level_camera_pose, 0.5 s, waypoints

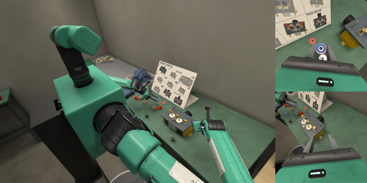R 221 654 568, 0 66 75, 100 0 0, 50. L 18 758 974, 73 68 -8, -11 1 -99, 38. Base. Camera 851, -10 56 82, 98 18 0
R555664392500566575600500500050 L504690494573568492489501401038 B500500500

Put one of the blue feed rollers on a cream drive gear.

L521674452558568455439500421029
